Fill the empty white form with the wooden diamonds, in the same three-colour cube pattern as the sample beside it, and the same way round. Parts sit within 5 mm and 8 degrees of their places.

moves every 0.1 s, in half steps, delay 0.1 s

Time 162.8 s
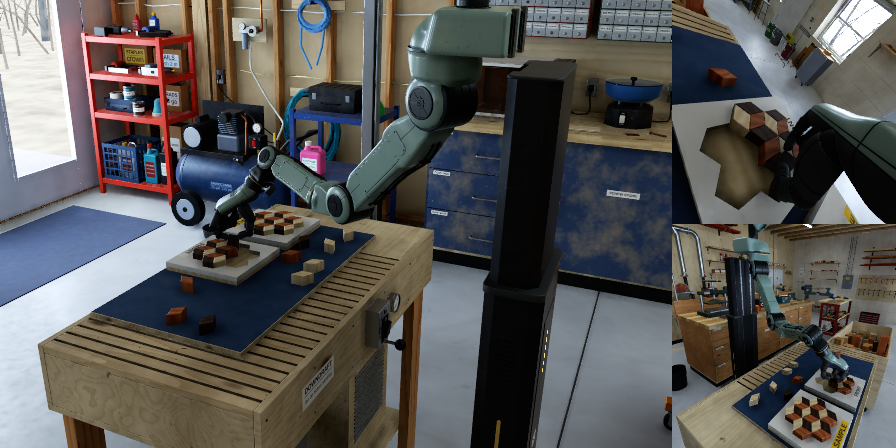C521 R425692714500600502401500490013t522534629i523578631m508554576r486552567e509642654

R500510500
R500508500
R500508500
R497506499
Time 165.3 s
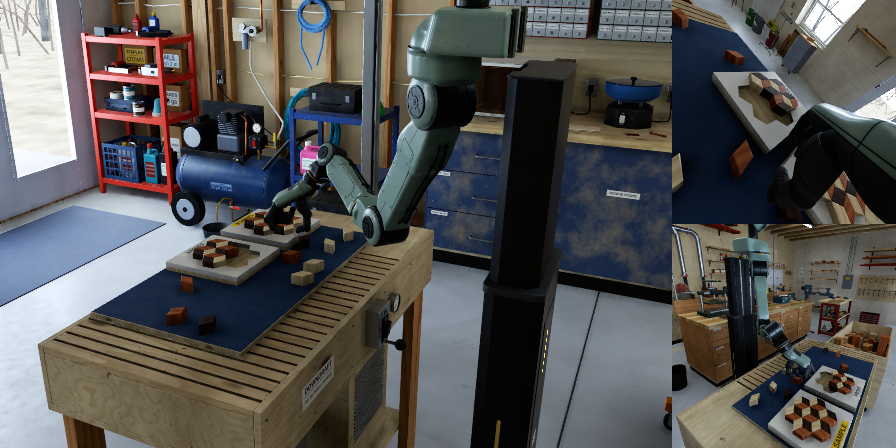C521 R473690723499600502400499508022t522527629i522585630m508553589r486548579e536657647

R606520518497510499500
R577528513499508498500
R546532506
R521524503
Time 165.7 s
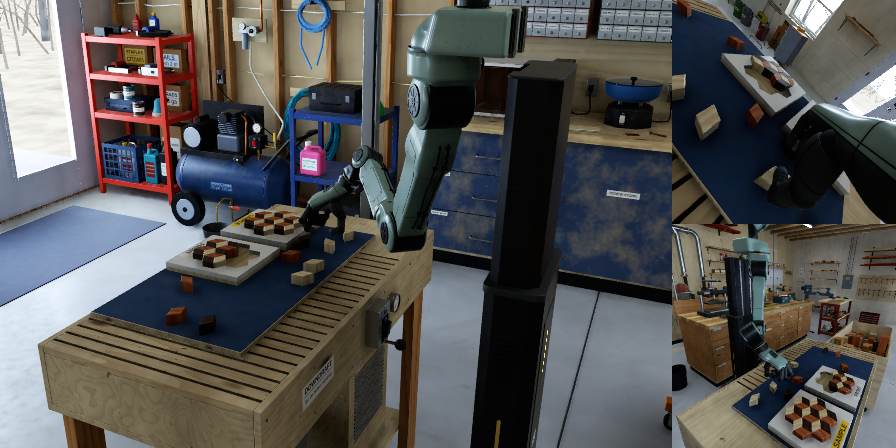C521 R492693726499600500401499515022t522527629i522585630m508553589r486548579e542659646

R507512503
R501504502499502498500
hold
hold
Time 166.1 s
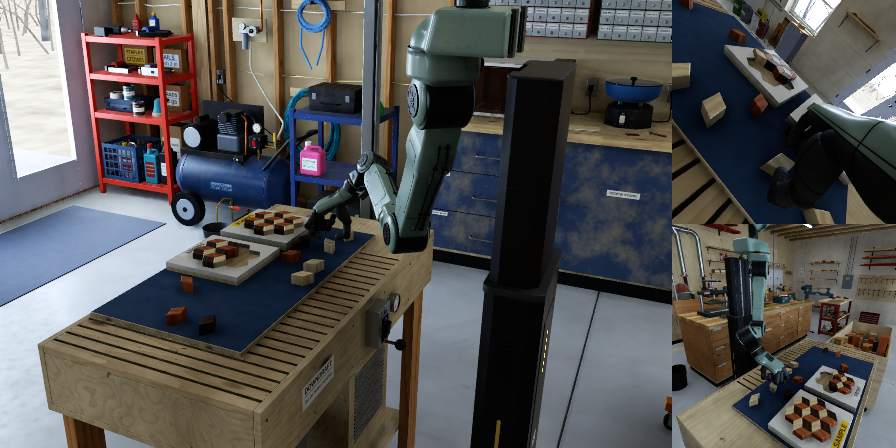C521 R495697727500600500401500516022t522527629i522585630m508553589r486548579e543659645

R500512500t500502500i500498500
R502524499i500499500
R502518499t501504499i501497499m500500499r500500499
Rt500502500i500499500m500500501r500500501
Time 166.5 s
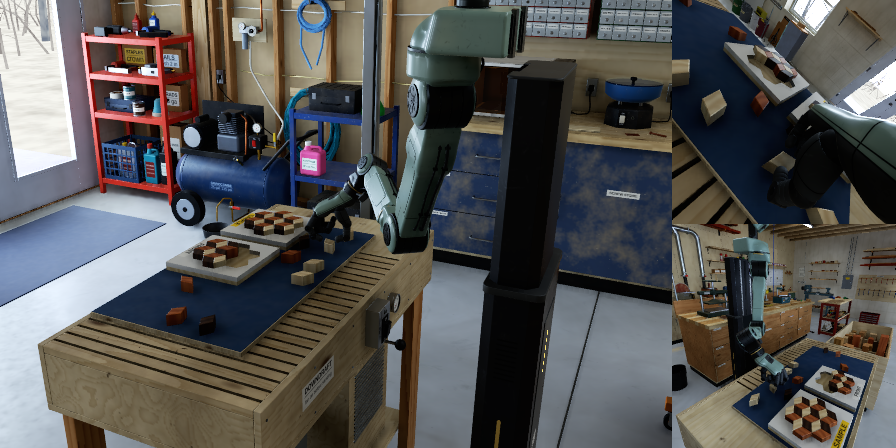C521 R495700727500600499401500516020t522529629i523583630m508553589r486548579e543659645

Rt500501500i500498500m500500499r501500500
Rt500499500i500500501m500500501r500500501
Rt500500499i500499500
Rt500501500i500499500
Rt500504500i500495500
hold
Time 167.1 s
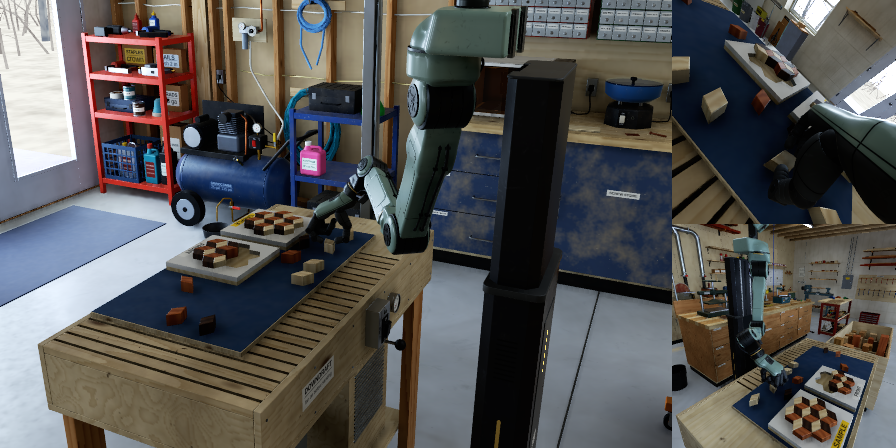C521 R495700727500600500401500516017t522531628i523581630m508553590r486548580e543659645

Rt500504500i501495500
Rt500501500i500498500
Rt500500499i500498499m500500499r500500499
Rt501503498i501495497m500500496r500500497
Rt501505498i501494497r500500496
Rm500500496
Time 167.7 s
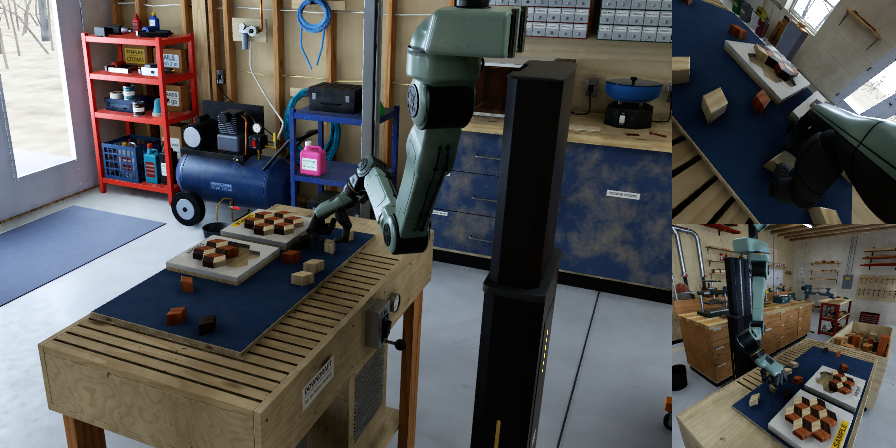C521 R495700727500600500401500516013t523533628i523578631m508553587r486549578e543659645

Rt500506498i501492497m500500496r500500497
Rm500500496r500500497
Rm500500496r500500497
R500498500m500500496r500501497
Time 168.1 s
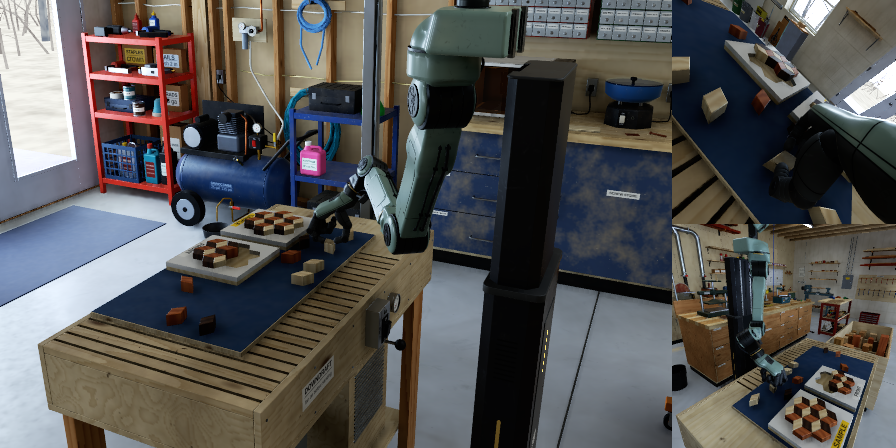C521 R495700727500600500401500516013t522533629i523577631m508553582r486549574e543659645

R500482500m500500496r500501497
R497462499
R488446496500504500500m500501497r500501497
R472442489500510500500
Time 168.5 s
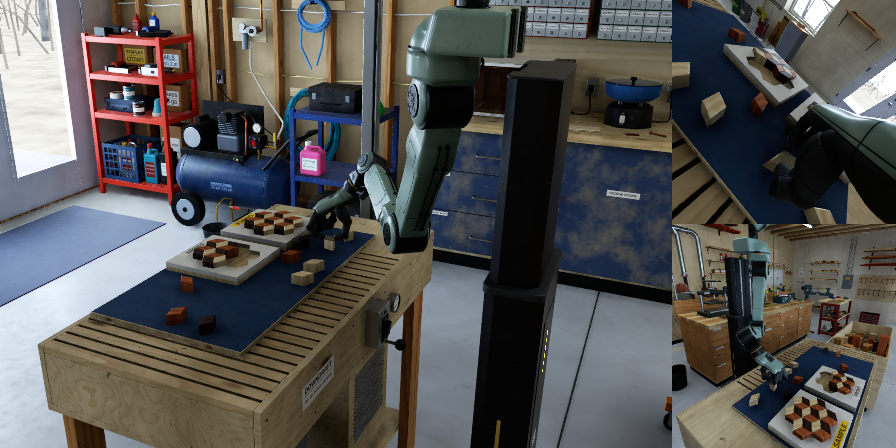C521 R494694727500600500401500517013t522533629i523577631m508553578r486550571e543659646

R438458478500520500500
R405480466500530500500r500501498
R386494459500536500500
R380500458498540501500
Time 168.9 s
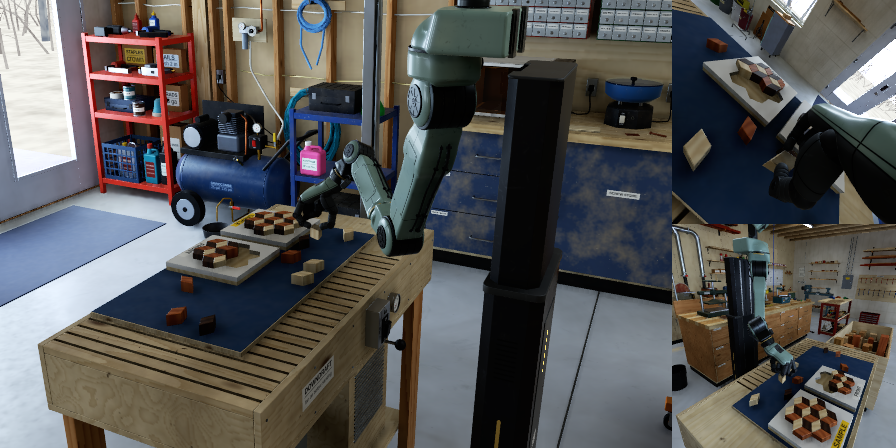C521 R478687721500600500406500534013t522533629i523577631m508554576r486551568e536661639

R380500458498540501500
R380500458500540500500
R380500458500540500500
R382500459499540503500
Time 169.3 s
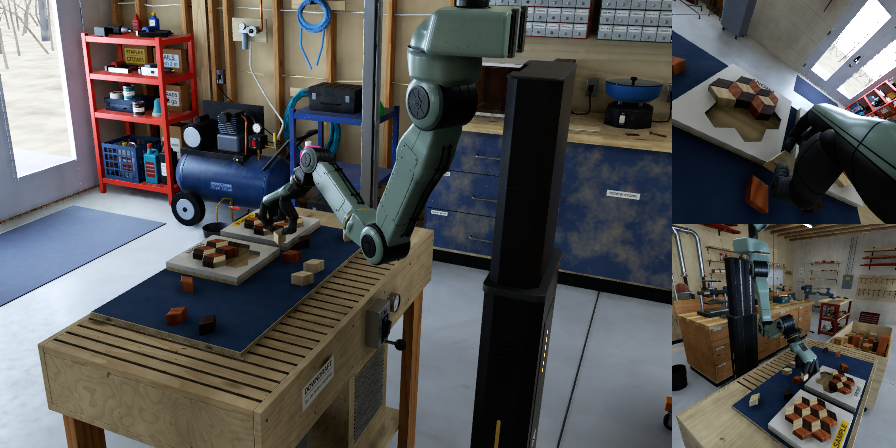C521 R452687711500600498421502561013t522533629i523577631m508554576r486551567e525660633

R390502461501536502500
R406502468500530500500
R436504477500522500500
R461504487501514502500
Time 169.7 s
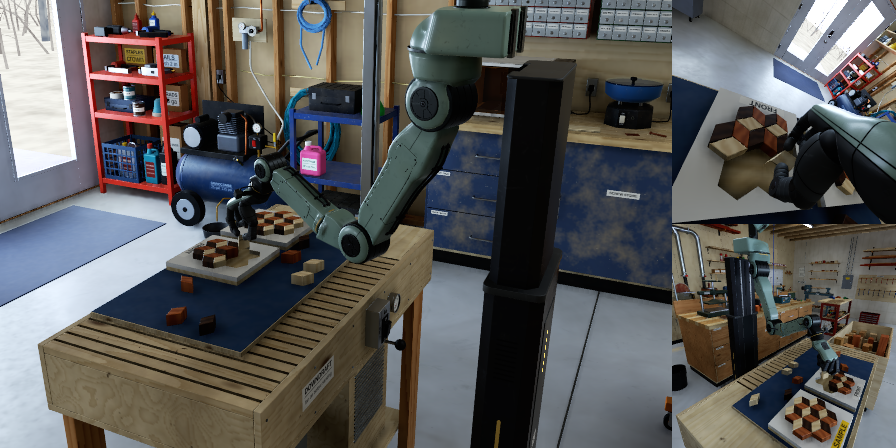C521 R429687703500600497439502579013t522533629i523577631m508554576r486551567e513657631

R482504495
R496500498
hold
hold
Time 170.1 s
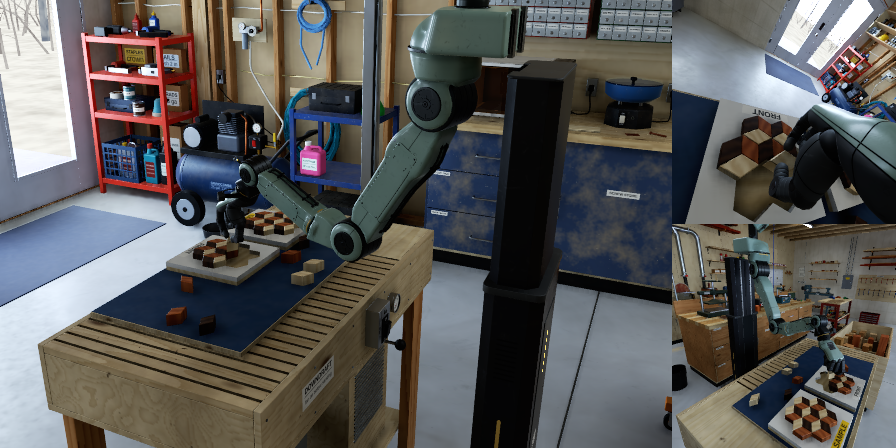C521 R426688702499600498443501582013t522533629i523577631m508554576r486551567e512656631

hold
hold
hold
R500508500505500497500
R500514500511500495500
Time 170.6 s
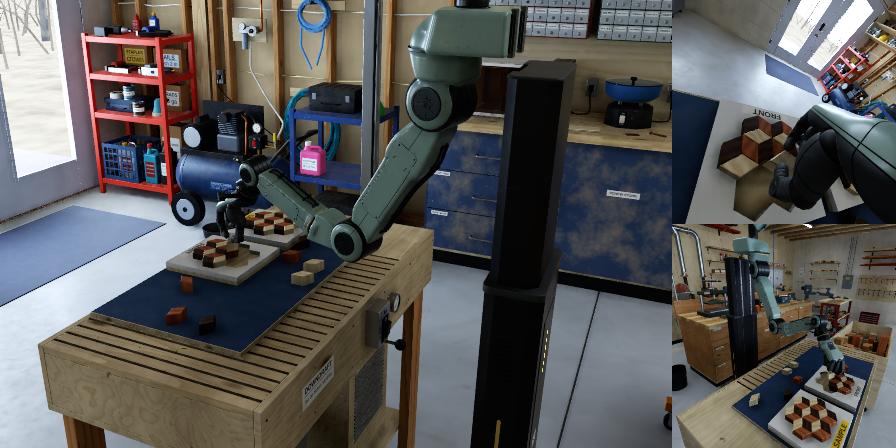C521 R426688702500600499443500582013t522533629i523577631m508554576r486551567e512657630

R499518498
R496520498
R496520500
R496518500
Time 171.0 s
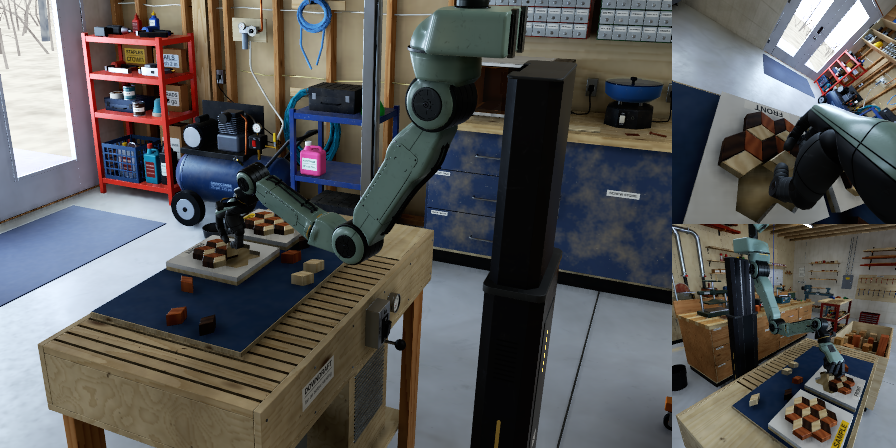C521 R425692702501600503443498582013t522533629i523577631m508554576r486551567e513657629

R496514500
R497510499
R497504499
R500502500
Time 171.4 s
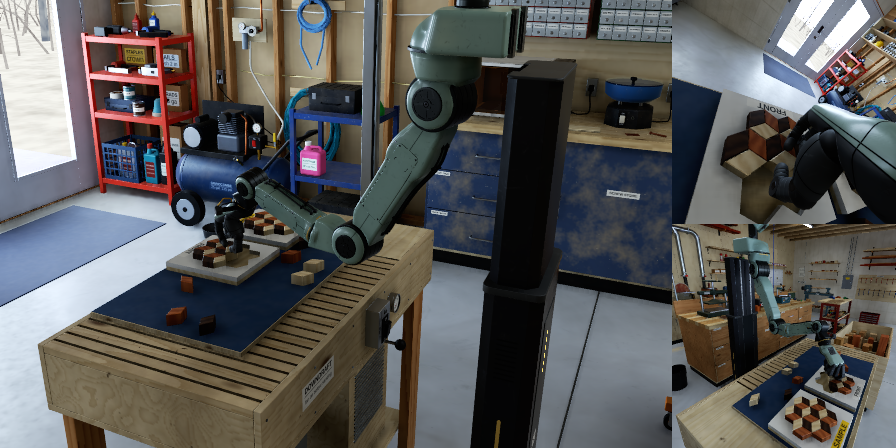C521 R424695702501600503443498582013t522533629i523577631m508554576r486551567e513657628

R500502500
hold
hold
hold
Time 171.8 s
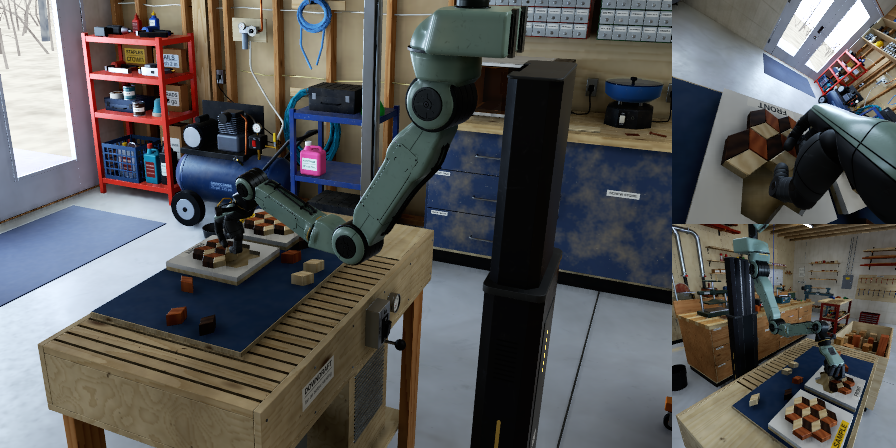C521 R424695702501600503443498582013t522533629i523577631m508554576r486551567e513657628

R500502500t500503498i501497499
R500504500t501500500i500499500
Rt500499500i500501500
R500498500
R499484498t500498500i500502500
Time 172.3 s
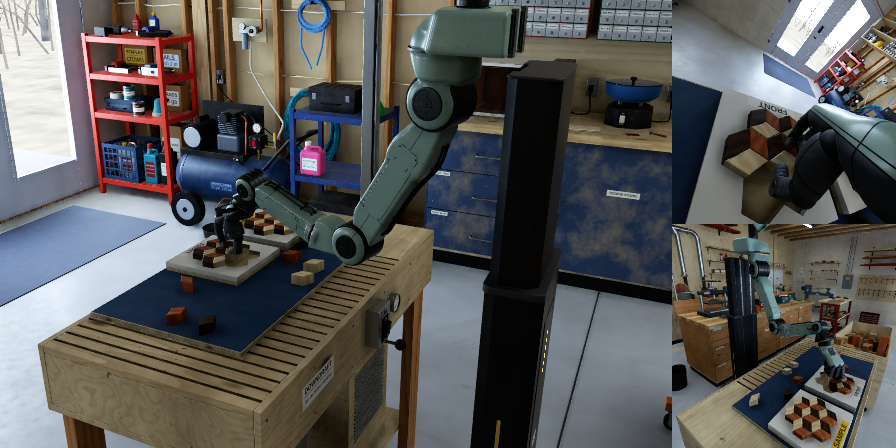C521 R424696702501600503443498582014t523533629i523578631m508554576r486551567e513658628

R499470491t499496500i499505500m500499506r500498505
R499472465500502500500t500495500i499506500m500498509r500497508
R500480433t500497500m500498509r500498509
R499490401m500500507r500499507
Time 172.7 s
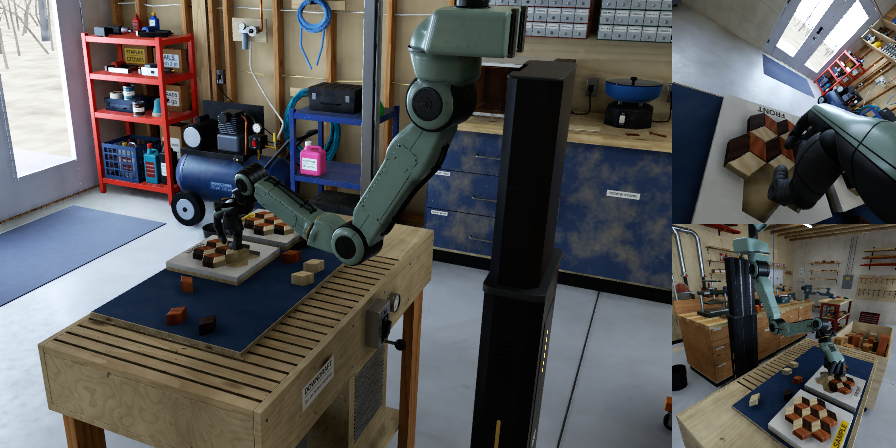C521 R424691696501600503443498582020t522528629i523583631m508552583r486549573e514659625

R496496379499502498500
R498500371m500501503r500500503
R498502371497502499500
R498502371
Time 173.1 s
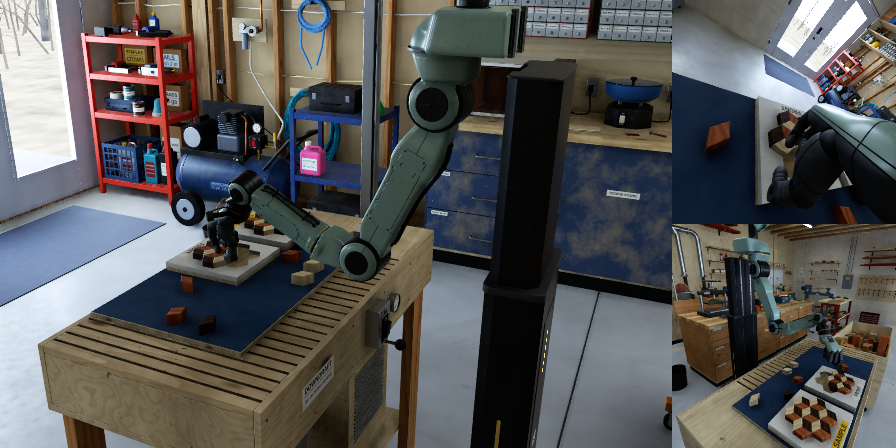C521 R424690670501600503444498583021t522528629i522584631m508552589r486548579e519664612

R496502372497502499500
R496502372
R498500371497502499500
R498500371
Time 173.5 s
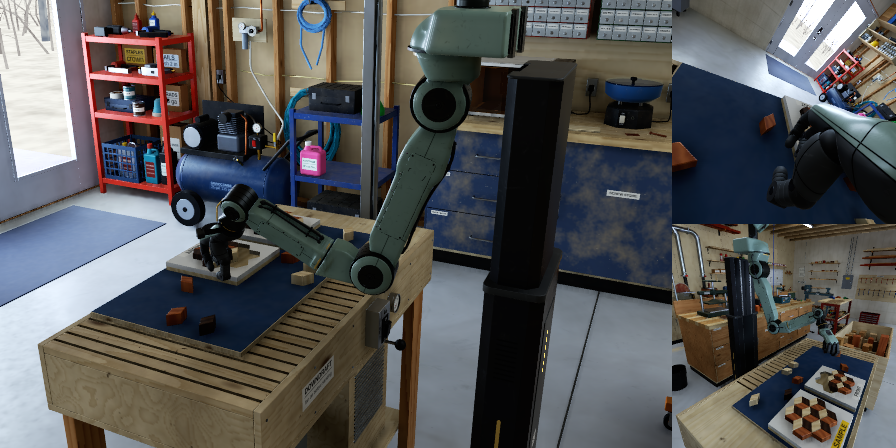C521 R424690641500600502446498584021t522528629i522584631m508552589r486548580e523666603

R497502373496502500500
R497510383
R498518400
R497528428
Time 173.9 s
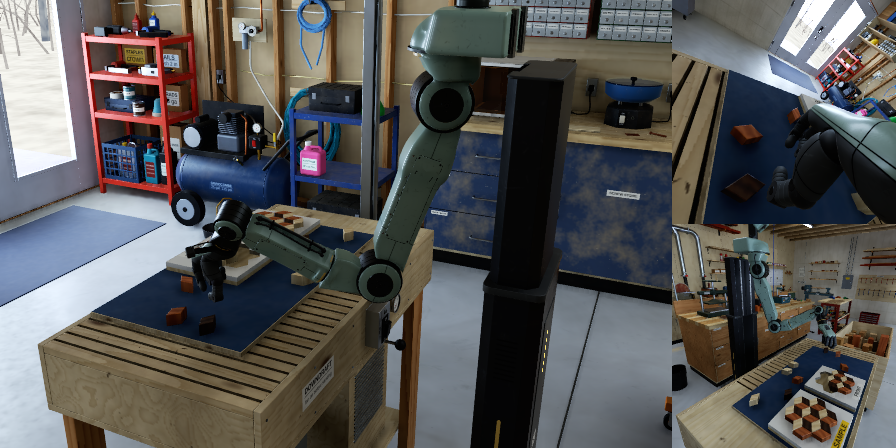C521 R424691615500600501447499585021t522528629i522584631m508552589r486548580e524666596

R497530459
R500522481
R500512493
R500506500
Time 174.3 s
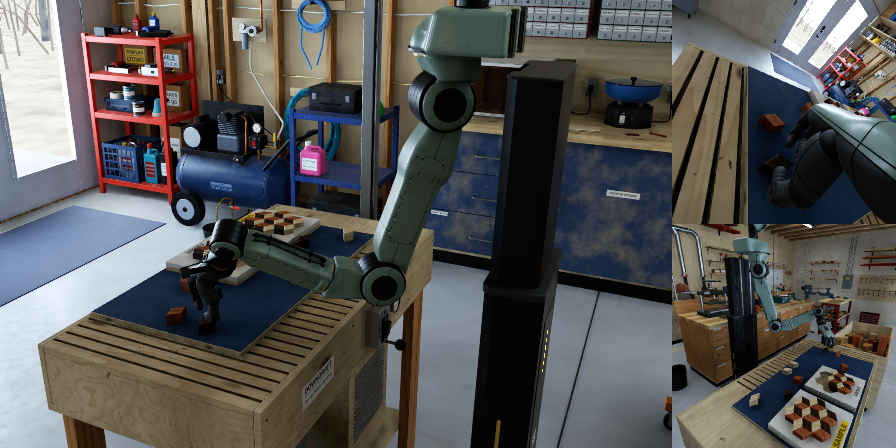C521 R424696606500600501447500585021t522528629i522584631m508552589r486548580e525666595

hold
hold
hold
R500512500t500501499i500499499
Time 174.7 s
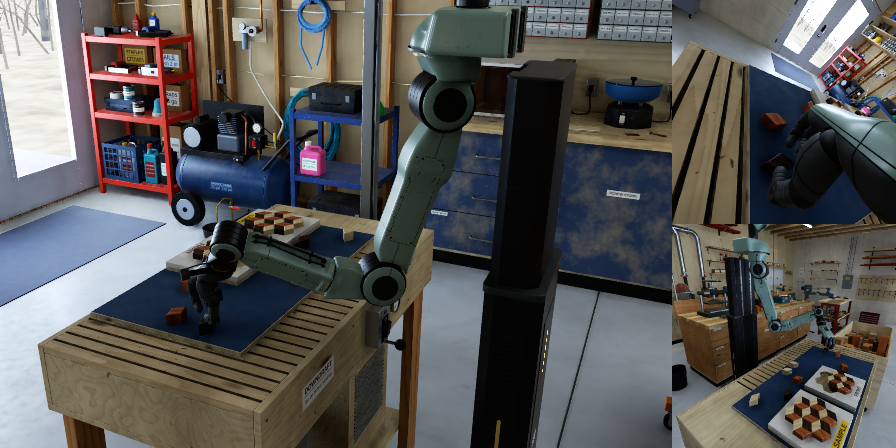C521 R424697606500600500447500585021t522528629i522584631m508552589r486548580e525666595

R500524500500502500500t500503499i501497499m500500499r500500499
R500518500t500502500i500498500m500500501r501500500
Rt500501500i500499500m499500500r501500500
Rt500503499i500497499m500500498r500500498
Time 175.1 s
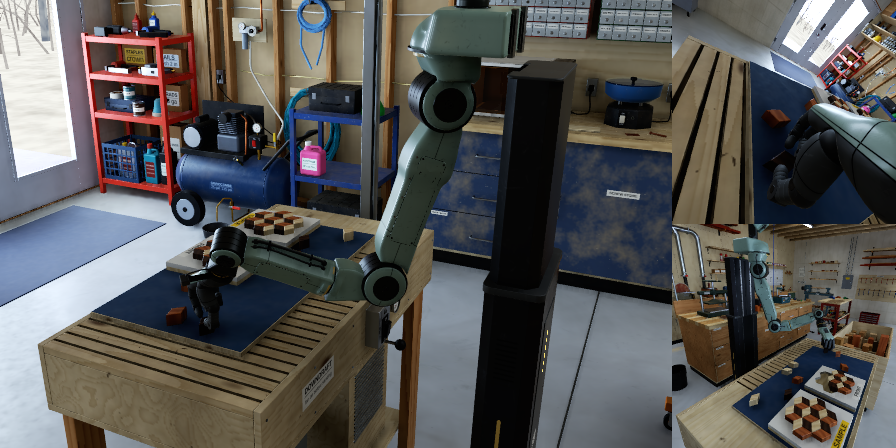C521 R424700606500600500448500585017t523531628i523582630m508552589r487548579e525666595

Rt500499500i500499500m499500500r499500500
Rt499500500i500499500m500500501
Rt499503501i500496501
Rt500504500r500500501
Rt500504500i500495500
Rt501503500i501495500
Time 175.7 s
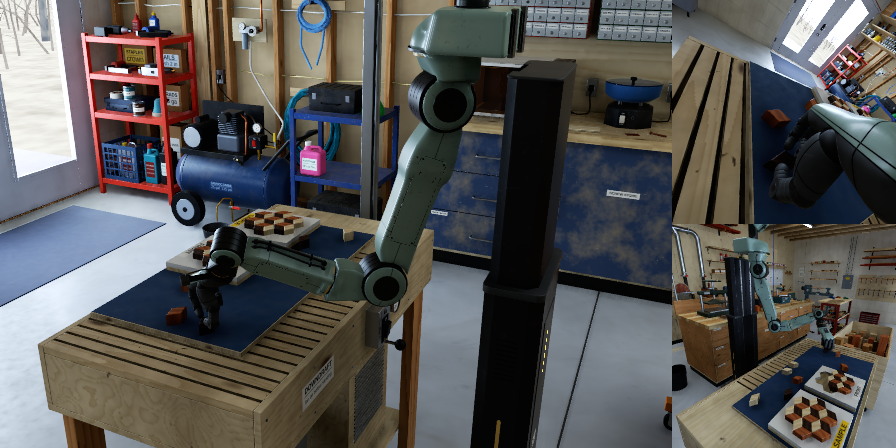C521 R424700606500600500448500585013t522533629i523578631m508552590r486548580e525667595

Rt500501499i500497499m500500499r500500499
Rt501503498i501495498m500500497r500500497
Rt500506497i501494496m500500496r500500496
Rm500500496r500500496
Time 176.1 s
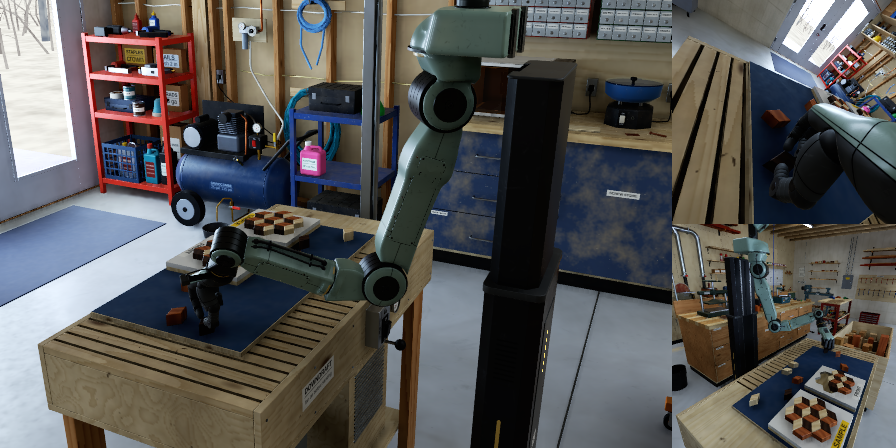C521 R424700606500600500448500585013t522533629i523577631m508552588r486548579e525667595

Rt500506497m500500496r500500497
Rm500500496r500500497
Rm500500496r500501497
hold
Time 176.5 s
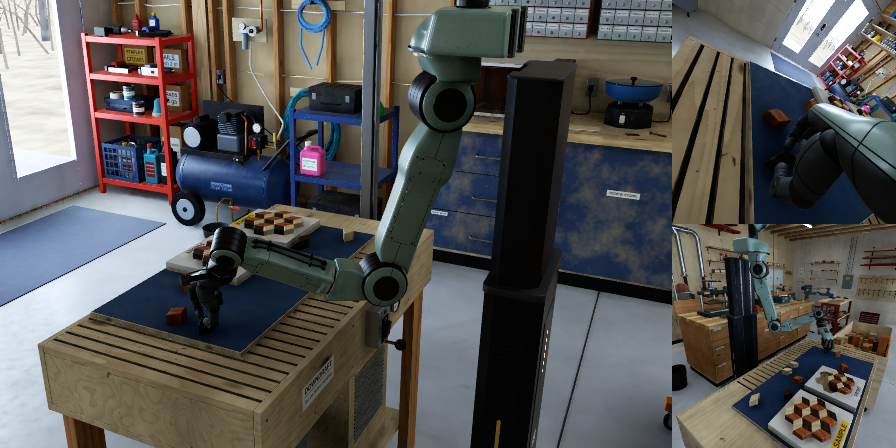C521 R424700606500600500448500585012t522533629i523578631m508552582r486548574e525667595

R500496500m500500496r500501497
R500480500
R499460503500498500500m501500497r500501497
R500446514500494500500m500501498r500501497
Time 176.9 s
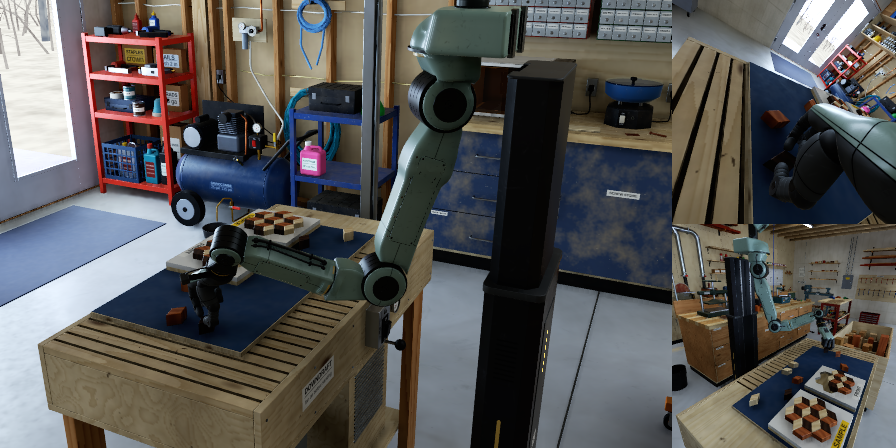C521 R424697606500600500447500585012t522533629i523578631m508553578r486550570e524666595

R502444532500488500500
R504460566499474498500
R506480598497462499500
R508492609498460501500
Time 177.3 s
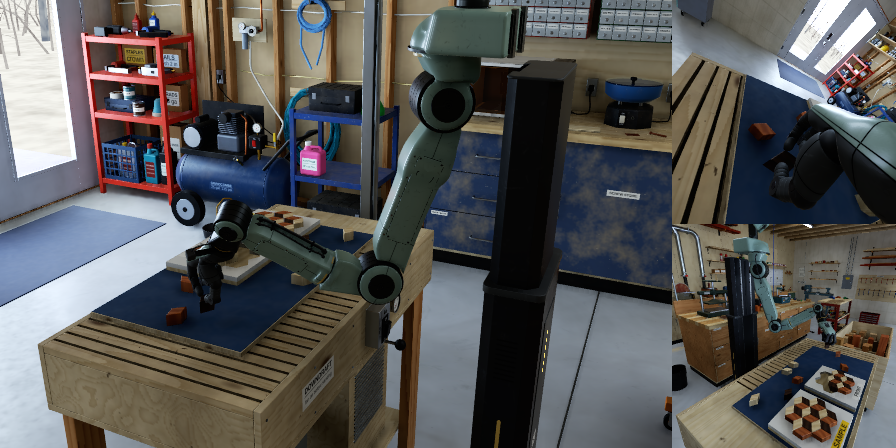C521 R424687617501600500435501576013t522533629i523578631m508553576r486551568e525667600

R507498607500460500500
R506500606500460500500
R506500603499460503500
R506500603499460503500
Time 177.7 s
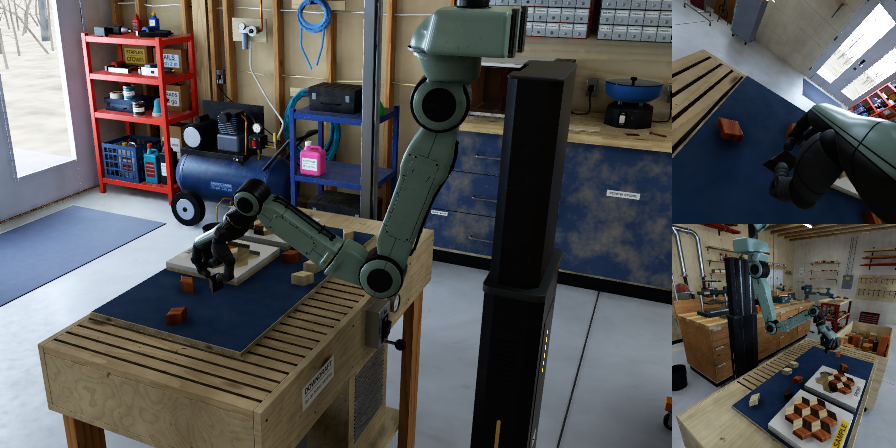C521 R425687641501600498415502552013t522533629i523578631m508553576r486551568e527667608

R508500609500458500500
R508500616500456500500
R507500619500454500500
R507502614500454500500
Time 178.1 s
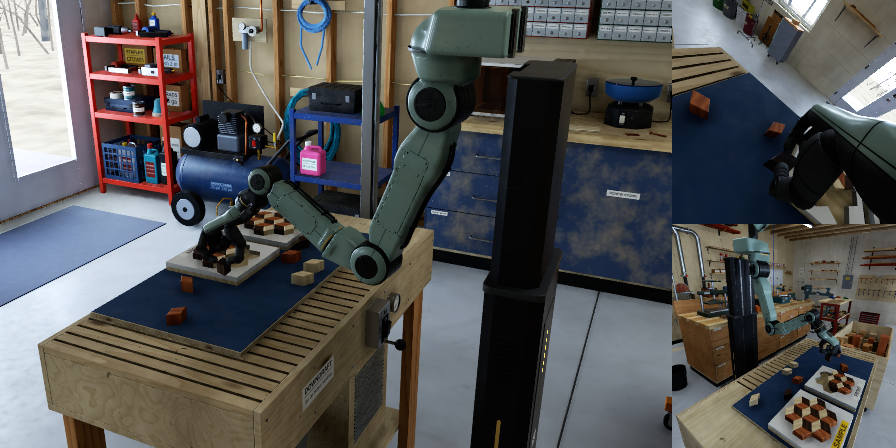C521 R426687663501600498403502525013t522533629i523578631m508553576r486551568e522664619

R506502606500460500500
R505502578501470502500
R503502546501482502500
R503502519500492500500
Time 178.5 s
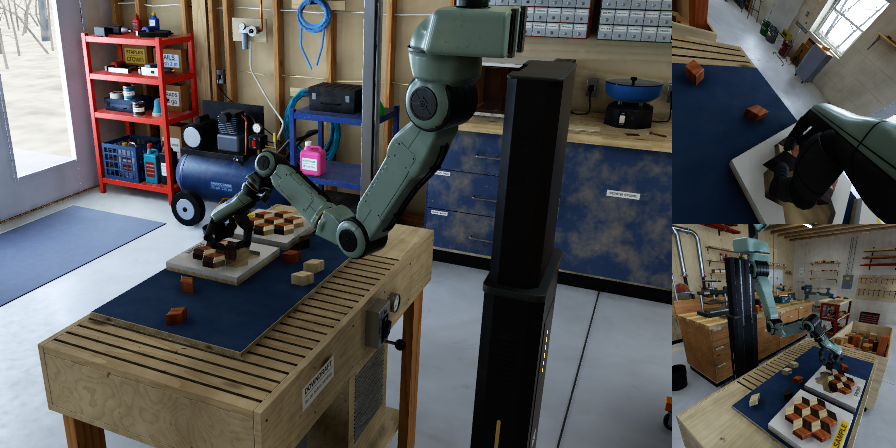C521 R428688687502600498400501493013t522533629i523578631m508554576r486551568e515655637

R500500504
hold
hold
hold
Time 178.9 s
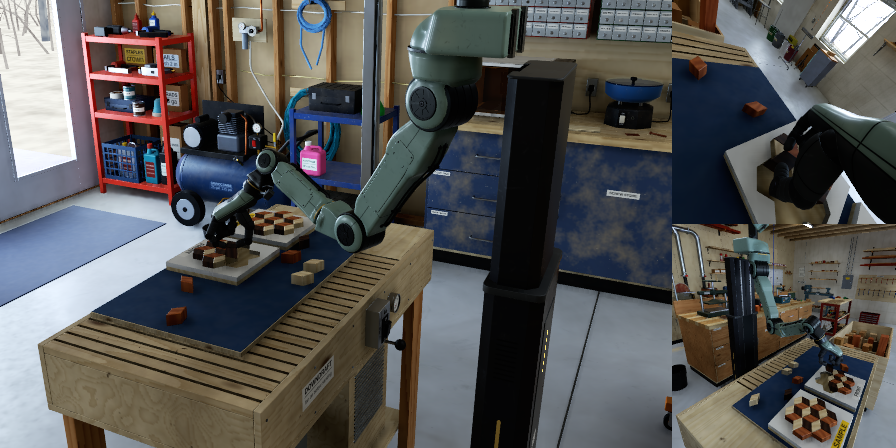C521 R428688688502600498400501491013t522533629i523578631m508554576r486551568e514654638

hold
hold
R502506499503498501500
R502512499506498501500
